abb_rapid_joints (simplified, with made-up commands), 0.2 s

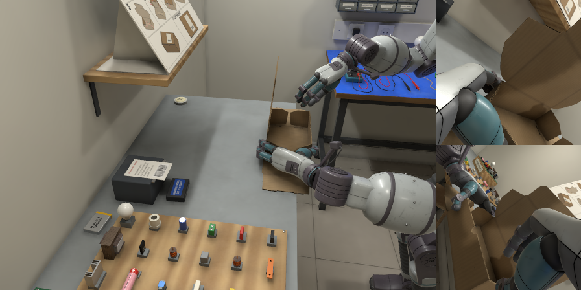R joints 11 40 -21 139 22 -48 -9, 510 -113 916, 52 5 -85, 54 75 38, 40, tips 21 28 154, 29 88 154, 6 89 155. L joints 11 13 0 106 82 -53 11, 571 73 846, -2 -97 -24, -100 2 1, 119, tips 21 22 146, 30 -141 147, 7 -137 150. Torso joints 513. Base. Camera 626 1035 1467, 14 -82 -55, -99 -17 -1
T_ROB_R: MoveAbsJ [11.0,40.3,-20.9,138.7,22.3,-48.1,-9.5], v10, fine, tool0;
T_ROB_R: g_MoveTo 40.2;
T_ROB_R: Set_thumb [21.2,27.8,153.6];
T_ROB_R: Set_index [29.4,88.1,154.4];
T_ROB_R: Set_middle [5.8,88.7,154.9];
T_ROB_L: MoveAbsJ [10.6,12.9,-0.5,106.0,81.7,-52.8,11.4], v10, fine, tool0;
T_ROB_L: g_MoveTo 119.0;
T_ROB_L: Set_thumb [20.6,22.3,146.5];
T_ROB_L: Set_index [30.1,-141.0,147.2];
T_ROB_L: Set_middle [7.0,-137.2,150.1];
Set_torso [512.8];
Set_base [0.0,0.0,0.0];

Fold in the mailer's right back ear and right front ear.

T_ROB_R: MoveAbsJ [20.9,44.9,-29.0,135.8,28.7,-46.5,-20.8], v200, fine, tool0;
T_ROB_R: Set_thumb [21.0,27.5,153.6];
T_ROB_R: Set_index [29.4,88.2,154.3];
T_ROB_R: Set_middle [5.8,88.6,155.0];
T_ROB_L: MoveAbsJ [10.5,12.8,-0.4,105.8,81.8,-52.7,11.0], v10, fine, tool0;
T_ROB_L: Set_thumb [17.6,14.4,148.5];
T_ROB_L: Set_index [29.2,-132.0,150.1];
T_ROB_L: Set_middle [6.9,-133.2,151.1];
